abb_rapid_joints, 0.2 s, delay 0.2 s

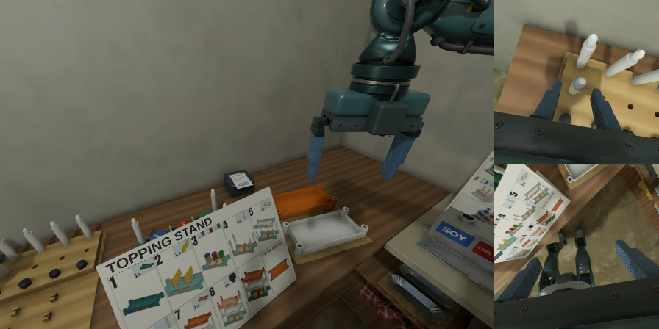R joints 132 41 -102 105 -55 98 -117, 383 -163 1263, 0 0 -100, 0 -100 0, 110. L joints 95 85 -128 68 92 -26 19, 430 712 929, 49 29 -82, 51 -86 -1, 44. Torso joints 479. Base. Camera 120 1 1431, 86 1 -51, 1 -100 0
T_ROB_R: MoveAbsJ [132.5,41.2,-101.9,105.0,-55.2,98.1,-117.0], vmax, fine, tool0;
T_ROB_R: g_MoveTo 110.0;
T_ROB_L: MoveAbsJ [95.3,85.5,-128.3,68.0,91.5,-26.0,18.6], vmax, fine, tool0;
T_ROB_L: g_MoveTo 44.1;
Set_torso [479.4];
Set_base [0.0,0.0,0.0];

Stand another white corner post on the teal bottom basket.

T_ROB_R: MoveAbsJ [132.4,41.3,-101.7,105.1,-55.3,98.2,-116.9], vmax, fine, tool0;
T_ROB_L: MoveAbsJ [79.0,77.4,-119.4,56.2,107.6,-21.4,7.3], vmax, fine, tool0;
Set_torso [480.2];
Set_base [0.0,0.1,0.0];
